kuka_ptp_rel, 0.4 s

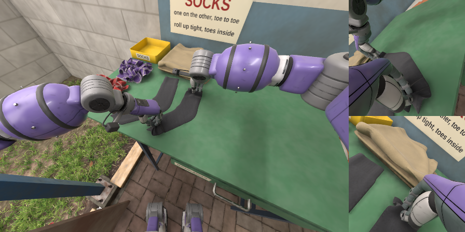R joints 113 31 -97 96 44 -77 90, 605 -98 840, 0 0 -100, 96 -28 0, 0, tips 17 42 122, 21 56 125, 4 56 124, -12 52 122. L joints 83 56 -66 128 66 -59 4, 416 83 840, 0 0 -100, -45 89 0, 0, tips 16 -42 122, 20 -57 125, 4 -56 124, -12 -53 122. Torso joints 367. Base. Head 0 55. Camera 177 0 1235, 57 0 -82, 0 -100 0

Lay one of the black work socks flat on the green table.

R: PTP_REL {A1 2.73, A2 2.65, A3 2.41, A4 4.13, A5 2.87, A6 -3.46, A7 -1.59}
L: PTP_REL {A1 3.56, A2 -0.77, A3 2.33, A4 3.30, A5 2.69, A6 -4.72, A7 3.80}
